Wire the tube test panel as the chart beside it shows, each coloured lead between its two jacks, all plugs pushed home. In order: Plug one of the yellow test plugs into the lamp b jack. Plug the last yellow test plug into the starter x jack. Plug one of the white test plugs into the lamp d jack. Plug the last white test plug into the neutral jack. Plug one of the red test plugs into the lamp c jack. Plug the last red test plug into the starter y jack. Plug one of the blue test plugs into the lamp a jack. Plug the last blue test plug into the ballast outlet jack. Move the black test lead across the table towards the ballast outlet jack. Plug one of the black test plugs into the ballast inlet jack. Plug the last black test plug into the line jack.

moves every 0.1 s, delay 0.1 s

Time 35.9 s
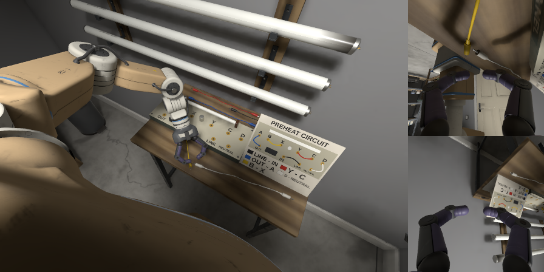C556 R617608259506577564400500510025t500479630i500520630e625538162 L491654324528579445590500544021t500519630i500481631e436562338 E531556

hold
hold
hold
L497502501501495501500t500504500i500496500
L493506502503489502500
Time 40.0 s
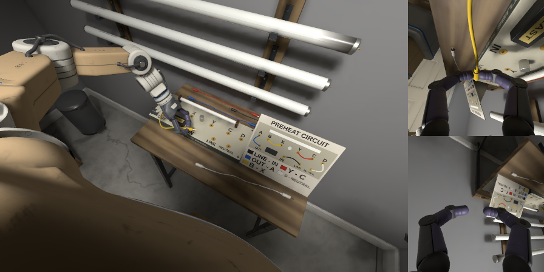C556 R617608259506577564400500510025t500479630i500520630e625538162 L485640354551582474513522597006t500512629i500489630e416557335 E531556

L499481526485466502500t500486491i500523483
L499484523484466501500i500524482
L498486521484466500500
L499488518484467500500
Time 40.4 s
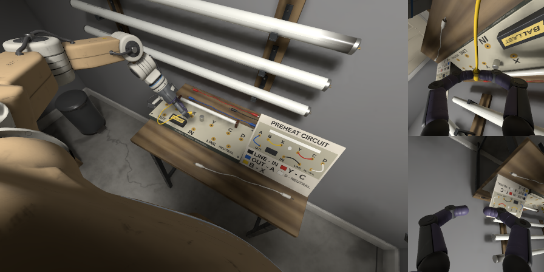C556 R617608259506577564400500510025t500479630i500520630e625538162 L485632366558580484467542584006t500512629i500489630e414556335 E531556

L499490516484467499500
L500491515483467498500
L499492514482467497500e493502496
L500494512482468497500
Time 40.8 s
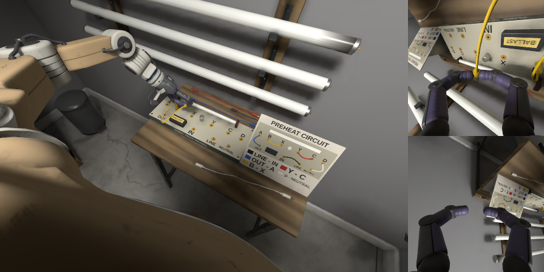C556 R617608259506577564400500510025t500479630i500520630e625538162 L485628373564576494435558549006t500512629i500489630e411558333 E531556

L500495510481468496500
L500497508481468495500
L500497508481468494500
L501499507481469494500
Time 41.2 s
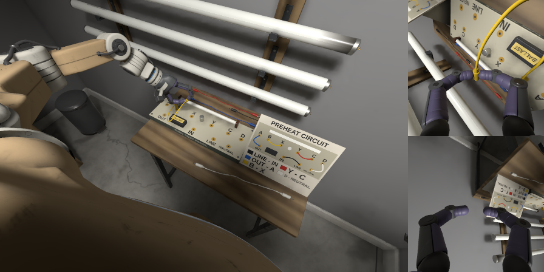C556 R617609259506577564400500510025t500479630i500520630e625538162 L485627378569573504427569500006t500512629i500489630e408560331 E531556

L501501506481469493500
L501503504480469491500
L501504503480469491500
L502505502480471490500
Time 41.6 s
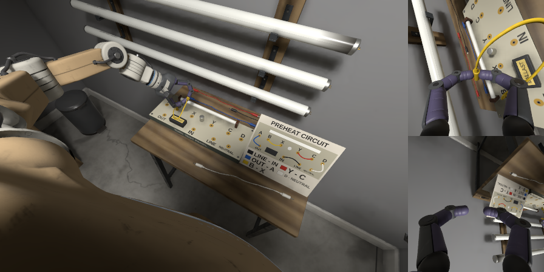C556 R617609259506577564400500510025t500479630i500520630e625538162 L486628381571569516445568451006t500512629i500489630e405565327 E531556

L502507500480471489500
L502510500480470489500
L503511499481471488500
L503514498481471487500
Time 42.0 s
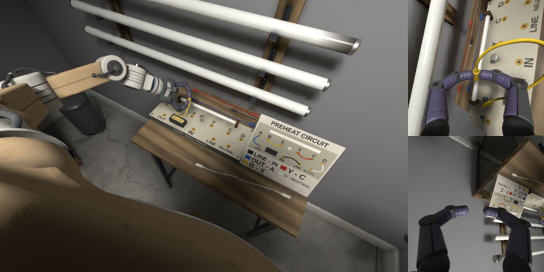C556 R617609259506577564400500510025t500479630i500520630e625538162 L487631383572565526482554418006t500512629i500489630e403570322 E531556

L503515497481471487500
L504518496481471486500e502521484
L505519495482471485500
L505521494483471485500t500484490i500525482
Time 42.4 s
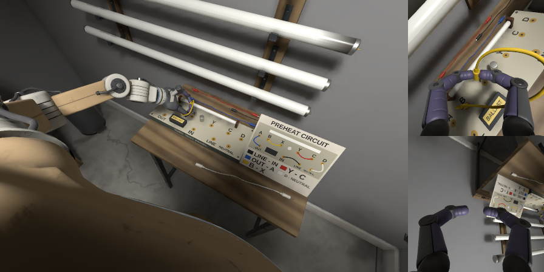C556 R617609259506577564400500510025t500479630i500520630e625538162 L488637383570560538526528408006t500512629i500489630e403579316 E531556

L504520494484473486500
L503516495488479489500
L502512496492485492500
L501505498497492496500t500486491i500524483
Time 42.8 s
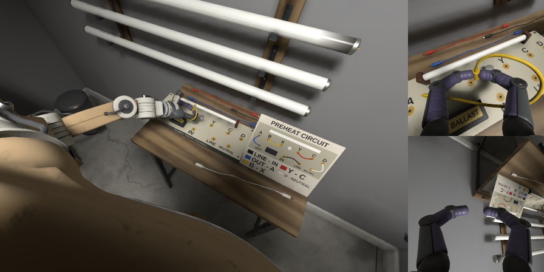C556 R617608259506577564400500510025t500479630i500520630e625538163 L490645381565557550561499421006t500512629i500489631e406588308 E531556

L500502498499497498500t500489494i500519488
Lt500493496i500514492
hold
hold
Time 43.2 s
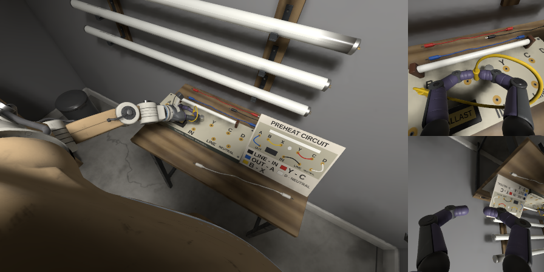C556 R617608259506577564400500510025t500479630i500520630e625538163 L490647381564556552566494425006t500512630i500489631e407590306 E531556

Lt500492496
L500498499
hold
L500498500
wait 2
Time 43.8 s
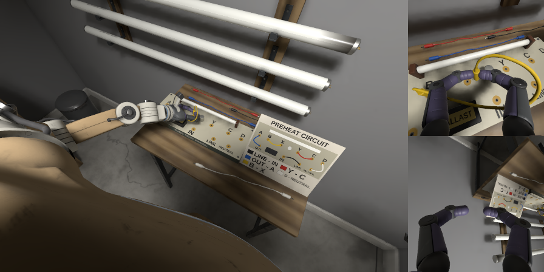C556 R617608259506577564400500510025t500479630i500520630e625538163 L491647381564556552566494425006t500512630i500489631e407590306 E531556

hold
L497499502501501501500
L494501505503502501500
L492501506504502501500
L493502506504502501500
